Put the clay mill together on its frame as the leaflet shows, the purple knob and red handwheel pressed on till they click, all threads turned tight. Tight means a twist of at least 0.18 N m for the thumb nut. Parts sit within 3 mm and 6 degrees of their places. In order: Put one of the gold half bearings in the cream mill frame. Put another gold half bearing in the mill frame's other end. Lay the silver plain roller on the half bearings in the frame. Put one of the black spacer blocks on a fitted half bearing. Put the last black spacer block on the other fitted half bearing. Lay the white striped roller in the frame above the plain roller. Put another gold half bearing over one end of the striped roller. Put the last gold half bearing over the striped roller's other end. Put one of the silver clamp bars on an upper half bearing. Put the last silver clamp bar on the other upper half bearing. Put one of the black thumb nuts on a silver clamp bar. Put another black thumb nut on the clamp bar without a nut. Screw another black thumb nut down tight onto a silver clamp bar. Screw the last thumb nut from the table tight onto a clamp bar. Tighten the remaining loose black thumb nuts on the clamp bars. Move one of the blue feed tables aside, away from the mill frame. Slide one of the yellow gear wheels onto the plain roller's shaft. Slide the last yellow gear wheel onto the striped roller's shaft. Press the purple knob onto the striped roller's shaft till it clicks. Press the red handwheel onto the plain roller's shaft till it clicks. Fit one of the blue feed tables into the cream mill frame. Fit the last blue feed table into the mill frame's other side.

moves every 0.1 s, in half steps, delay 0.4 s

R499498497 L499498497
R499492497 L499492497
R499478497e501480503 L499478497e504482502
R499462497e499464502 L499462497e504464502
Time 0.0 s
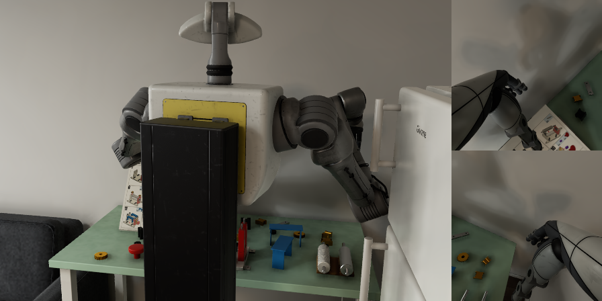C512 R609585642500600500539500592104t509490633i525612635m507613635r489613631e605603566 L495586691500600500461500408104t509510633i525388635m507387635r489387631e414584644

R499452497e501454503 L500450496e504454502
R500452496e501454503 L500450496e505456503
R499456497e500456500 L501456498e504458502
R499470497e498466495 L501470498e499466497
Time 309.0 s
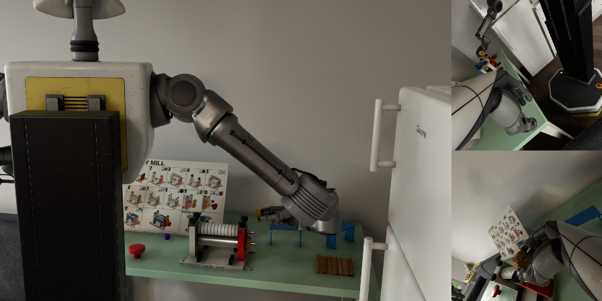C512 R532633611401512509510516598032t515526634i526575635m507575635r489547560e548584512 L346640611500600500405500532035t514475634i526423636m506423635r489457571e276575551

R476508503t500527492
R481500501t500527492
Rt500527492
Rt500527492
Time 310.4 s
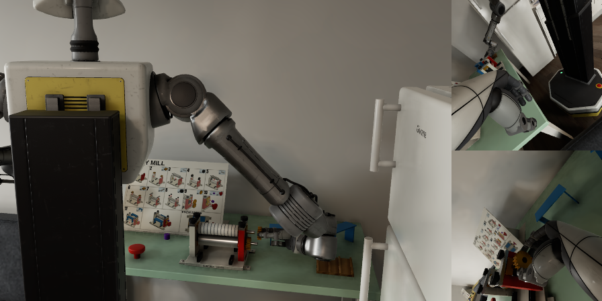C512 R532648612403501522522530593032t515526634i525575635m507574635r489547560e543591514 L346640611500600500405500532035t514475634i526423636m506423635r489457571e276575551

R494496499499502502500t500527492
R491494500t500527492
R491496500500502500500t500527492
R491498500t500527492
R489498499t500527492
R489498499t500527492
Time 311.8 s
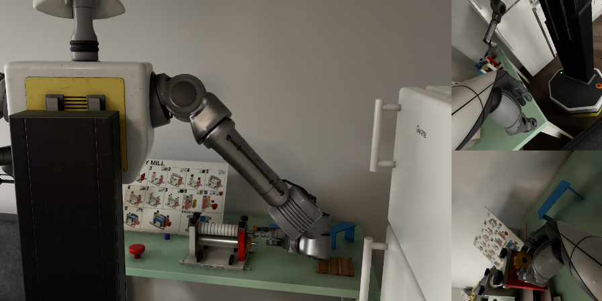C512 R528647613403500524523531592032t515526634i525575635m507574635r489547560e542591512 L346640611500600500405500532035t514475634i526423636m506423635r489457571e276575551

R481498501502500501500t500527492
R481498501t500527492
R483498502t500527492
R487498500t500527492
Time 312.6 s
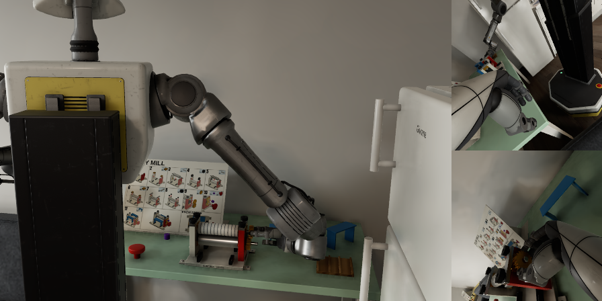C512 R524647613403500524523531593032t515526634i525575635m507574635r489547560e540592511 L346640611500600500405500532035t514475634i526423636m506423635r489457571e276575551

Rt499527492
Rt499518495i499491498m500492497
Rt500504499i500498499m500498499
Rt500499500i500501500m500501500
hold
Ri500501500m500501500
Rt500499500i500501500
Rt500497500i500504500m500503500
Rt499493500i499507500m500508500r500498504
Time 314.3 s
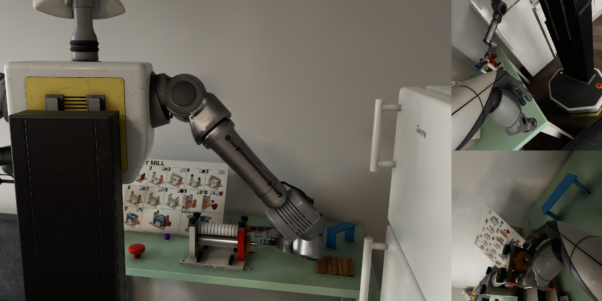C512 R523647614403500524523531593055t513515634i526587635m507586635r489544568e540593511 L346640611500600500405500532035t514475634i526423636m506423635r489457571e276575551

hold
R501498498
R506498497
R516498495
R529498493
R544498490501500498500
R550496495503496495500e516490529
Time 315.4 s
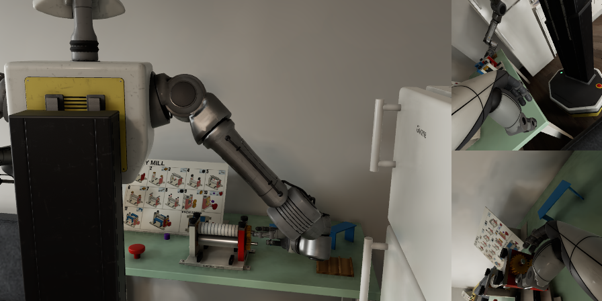C512 R530647612403500524523530593056t513515634i526587635m507586635r489544571e541592512 L346640611500600500405500532035t514475634i526423636m506423635r489457571e276575551

R480486558516478475500
R479484557518478475500
R478484558518478475500
R478486558517478473500
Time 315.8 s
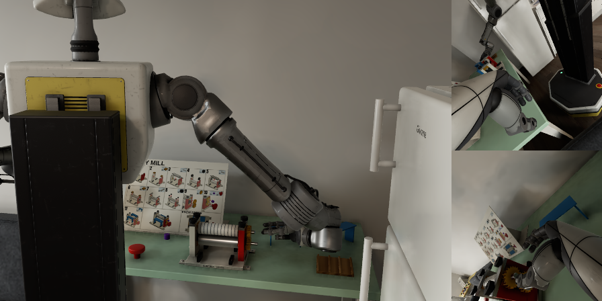C512 R536646619401510513515520597056t513515634i526587635m507586635r489544571e545590525 L346640611500600500405500532035t514475634i526423636m506423635r489457571e276575551

R476486557517478473500
R472488553516478475500
R461492543516478475500
R448498533518480475500e496496528
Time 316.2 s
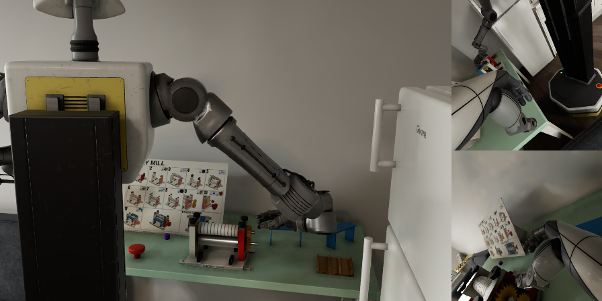C512 R531644633404529498499504600056t513515634i526587635m507586635r489544571e545589542 L346640611500600500405500532035t514475634i526423636m506423635r489457571e276575551

R433504523518480475500
R424506514516478475500
R421508512516478475500
R420510514519478474500
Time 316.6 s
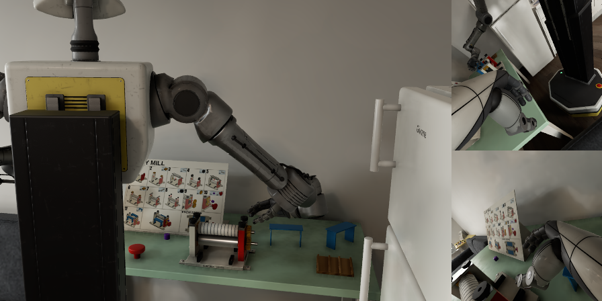C512 R526643642412546488484495599056t513515634i526587635m507586635r489544571e544588551 L346640611500600500405500532035t514475634i526423636m506423635r489457571e276575551

R420510514518478475500
R420508514518478475500
R421508512518480475500
R421510512518480475500
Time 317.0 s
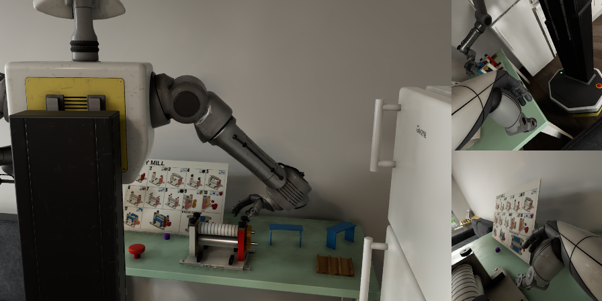C512 R511645647424563481467488593056t513515634i526587635m507586635r489544571e543589553 L346640610500600500405500532035t514475634i526423636m506423635r489457571e276575551

R421510512516478475500
R419510511516478475500
R421510512518478475500
R421512512518478475500
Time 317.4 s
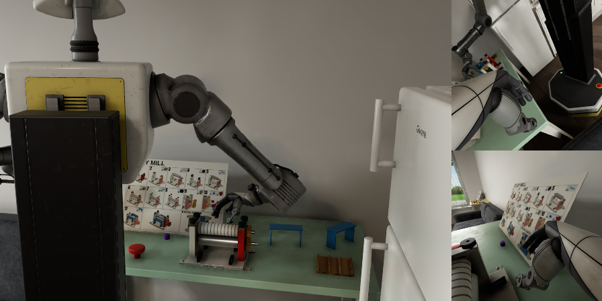C512 R492649650443580480447483583056t513515634i526587635m507586635r489544571e539592557 L346640611500600500405500532035t514475634i526423636m506423635r489457571e276575551

R419510511518478475500
R420510509518480475500
R420512509518480475500
R422512510518478475500
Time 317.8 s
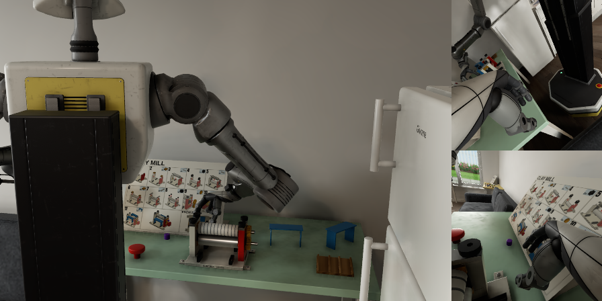C512 R478652653460590481433485573056t513515634i526587635m507586635r489544571e535593562 L346640611500600500405500532035t514475634i526423636m506423635r489457571e276575551

R423512508518478475500
R427512509517480477500
R440516506514484483500
R460520503509488487500
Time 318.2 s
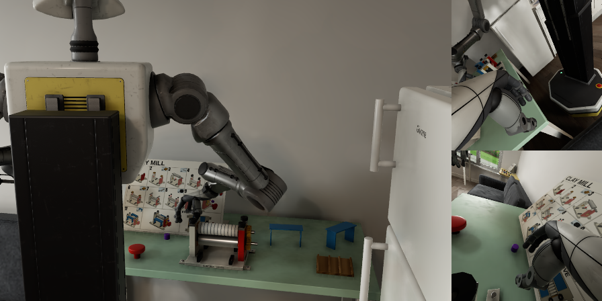C512 R461655656480597489420490559056t513515634i526587635m507586635r489544571e528596569 L346640611500600500405500532035t514475634i526423636m506423635r489457571e276575551

R481526501505494491500
R494526499
R501514498502500501500
hold
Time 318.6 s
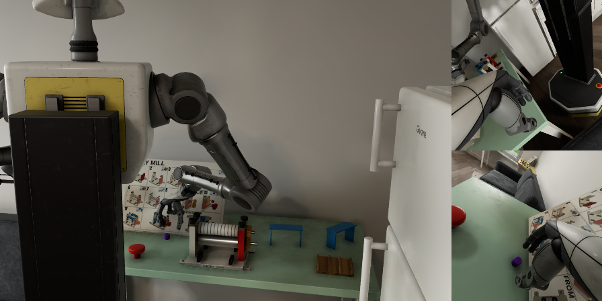C512 R447659658497600498411498546056t513515634i526587635m507586635r489544571e518598577 L346640611500600500405500532035t514475634i526423636m506423635r489457571e276575551

hold
hold
hold
hold
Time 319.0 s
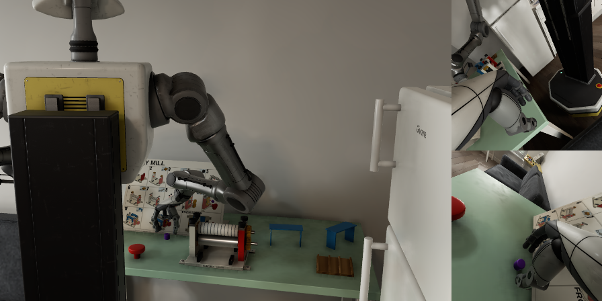C512 R444664659501600500410501543056t513515634i526587635m507586635r489544571e514600578 L346640611500600500405501532035t514475634i526423636m506423635r489457571e276575551

R504500497
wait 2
R501508498t500501500i500499500
R503518499t501504500i500496500m500496500
R503520499t501508500i500492500m500493500
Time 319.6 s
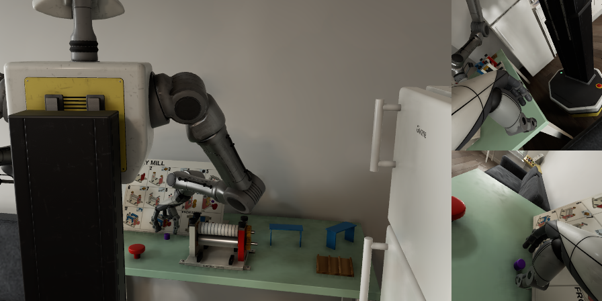C512 R444664659500600500410500543056t513515634i526587635m507586635r489544571e515600577 L346640611500600500405501532035t514475634i526423636m506423635r489457571e276575551

R503516499t502510500i500490500m500490500
Rt502510500i500490500m500490500
R504502497t502509500i500490500m500490500
Rt501509500i500489500m500490500
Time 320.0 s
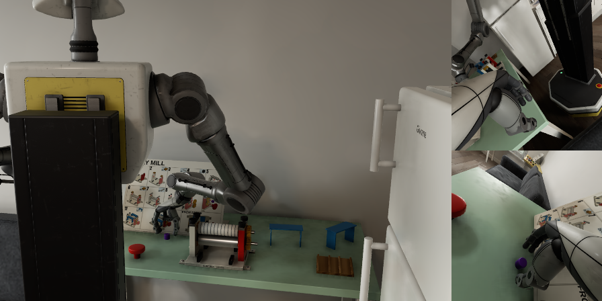C512 R444666659500600500410500543053t513516634i526585635m507585635r489544571e514600577 L346640611500600500405501532035t514475634i526423636m506423635r489457571e276575551

Rt501509500i500489500m500489500
Rt501509500i500495499m500495500
Rt500499500m499500500
Rt501514495i498492497m499494497r500500498
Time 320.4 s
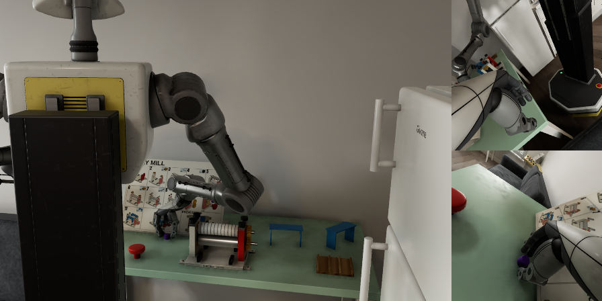C512 R445668659500600500410500543025t515529634i526571636m507571635r489544571e513600577 L346640611500600500405501532035t514475634i526423636m506423635r489457571e276575551

Rt503529487i497484494m499486492r500500497
Rt505540480i496479491m499481490r500500497
Rt504537482i496478491r500500497
Rt504535483i496477491m500481491r500500497
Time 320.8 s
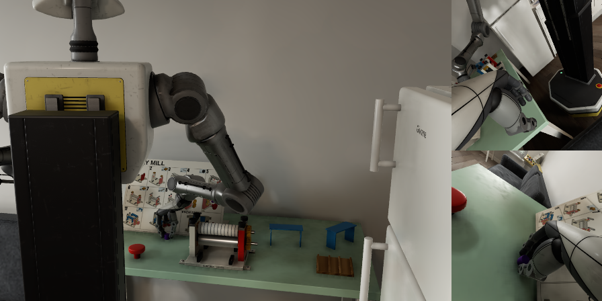C512 R445668659500600500410500543016t516533635i526565635m506566635r489544571e513600577 L346640611500600500405501532035t514475634i526423636m506423635r489457571e276575551

Rt503532484m502480490r500500497
R501494498t503533484i493479491m503478489r500501497
R501476498t501521489i494492496m504485493r500501497
R508458498498502504500t500515493i494493497m500500502r500501497
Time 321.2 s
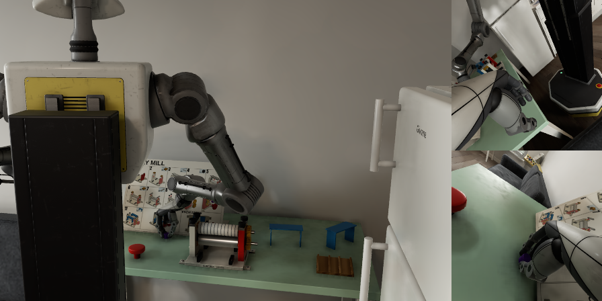C512 R445668659500600500410500543008t517540632i527563635m503564634r489544567e513600577 L346640611500600500405501532035t514475634i526423636m506423635r489457571e276575551

R528454495493508510500t497484508i498507503m501517510r500498507
R531470494494508508500m501517509r500498507
Rr500499506
Ri499500500r500501503
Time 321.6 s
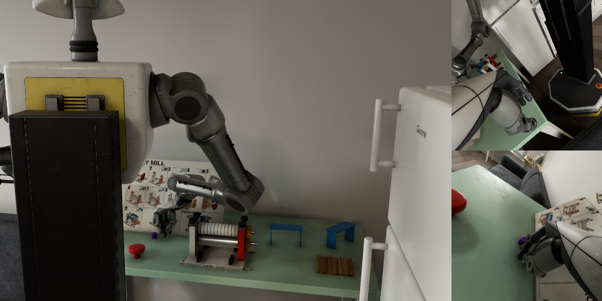C512 R445666659500600500410500543000t520556627i528554633m505544625r489545564e514600577 L346640611500600500405501532035t514475634i526423636m506423635r489457571e276575551

hold
hold
hold
R502498496
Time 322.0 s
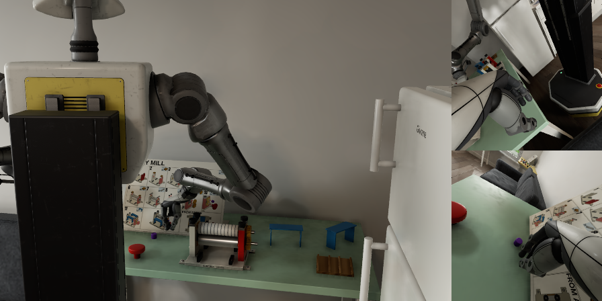C512 R449660658496600497412498547002t517542634i526561636m506560635r489543570e519598576 L346640610500600500405501532035t514475634i526423636m506423635r489457571e276575551

hold
hold
hold
R488498501501504498500t500498500i500502500m500502500
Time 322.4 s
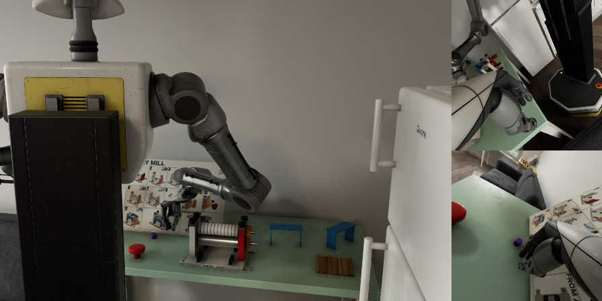C512 R449660658496600497412498547005t517540635i526561636m507561635r489544571e519598576 L346640611500600500405501532035t514475634i526423636m506423635r489457571e276575551

R477496501501510498500t499495500i500505500m500505501
R462494502501514498500t499492499i500509500m500508500
R452494504504518497500t498490500i500510500m500510500
R448496504505520496500t498489500i500511500m500511500
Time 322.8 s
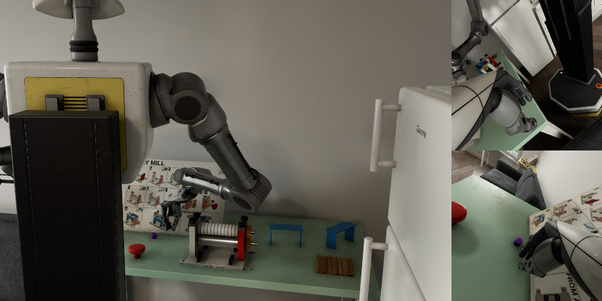C512 R448660658496600497412498548006t517540635i526561636m507562635r489544571e518599576 L346640611500600500405500532035t514475634i526423636m506423635r489457571e276575551

R448498504503520495500t498491500i500509500m500509500
R459508501502516496500
R473516499501512498500
R489520499
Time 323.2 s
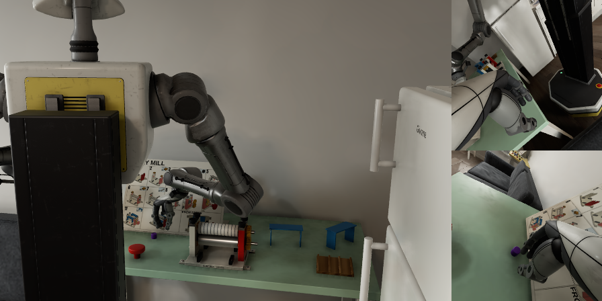C512 R440659660498600499418499557025t515530634i526571635m507572635r489544571e513602575 L346640611500600500405500532035t514475634i526423636m506423635r489457571e276575551

R498516499
R501510498
hold
hold
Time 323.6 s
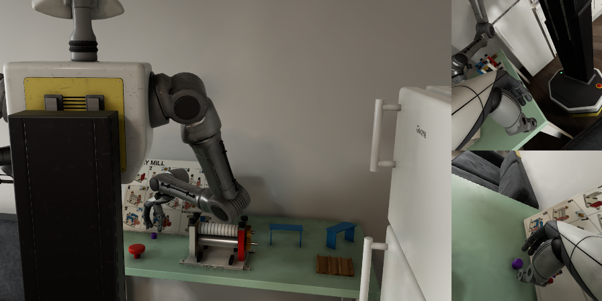C512 R432662660500600499425500566039t514523634i526578635m507579635r489544571e502607574 L346640611500600500405501532035t514475634i526423636m506423635r489457571e276575551

hold
R501508498503500499500t501505500i500496500m500497500
R504518497t501508500i500493500m500493500
R504520497t502510500i500490500m500490500
R501516498t502510500i500490500m500489500
